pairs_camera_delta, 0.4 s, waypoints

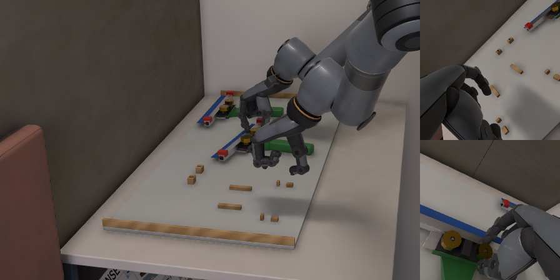R 115 -31 1750, 4 94 35, -74 -21 64, 14, tips 17 26 124, 25 67 125, 6 45 64, -14 43 57. L 131 63 1349, 6 93 36, 88 12 -45, 30, tips 18 -15 108, 27 -78 109, 6 -44 75, -13 -40 67. Camera 650, -5 -93 -36

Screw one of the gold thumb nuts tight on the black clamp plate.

R: position x=+0 y=+0 z=+0 grip=+10 thumb thumb_x=+0 thumb_y=-8 thumb_z=+0 index index_x=+1 index_y=+7 index_z=+0 middle middle_x=+0 middle_y=-2 middle_z=+9 ring ring_x=+0 ring_y=-2 ring_z=+7 | L: position x=+0 y=+0 z=+0 rotation rx=+0.0 ry=-0.1 rz=+0.2 grip=+1 thumb thumb_x=+0 thumb_y=+0 thumb_z=+0 index index_x=+0 index_y=+0 index_z=-1 middle middle_x=+0 middle_y=+0 middle_z=-1 ring ring_x=+0 ring_y=+0 ring_z=+0
